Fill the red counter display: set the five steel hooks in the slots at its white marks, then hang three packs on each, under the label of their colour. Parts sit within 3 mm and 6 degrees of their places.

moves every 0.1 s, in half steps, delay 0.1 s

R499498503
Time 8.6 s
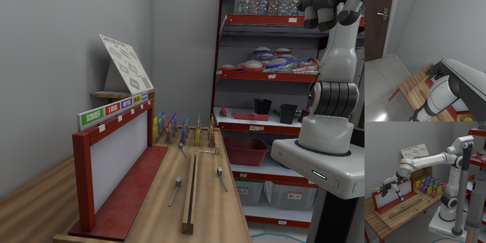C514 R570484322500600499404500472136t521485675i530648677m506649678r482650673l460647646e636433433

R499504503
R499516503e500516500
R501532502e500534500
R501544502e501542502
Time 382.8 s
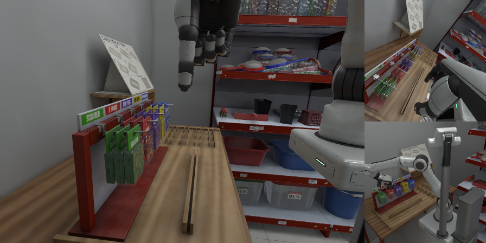C514 R507506350492600500510501599048t521519677i521614678m509562605r486557594l470555585e598428374

hold
R503500503
hold
R503498503
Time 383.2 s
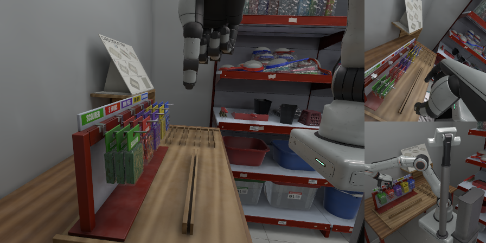C514 R507506350493600500510500599048t521519677i521614678m509562605r486557594l470555585e597428374

hold
hold
hold
hold
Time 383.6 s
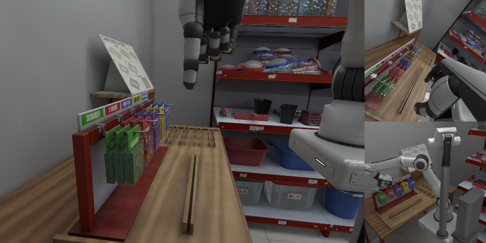C514 R507506350493600500511500599048t521519677i521614678m509562605r486557594l470555585e597428374

hold
hold
hold
hold
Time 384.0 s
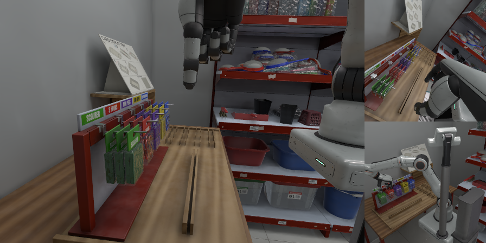C514 R507506350493600500511500599048t521519677i521614678m509562605r486557594l470555585e597428374

done
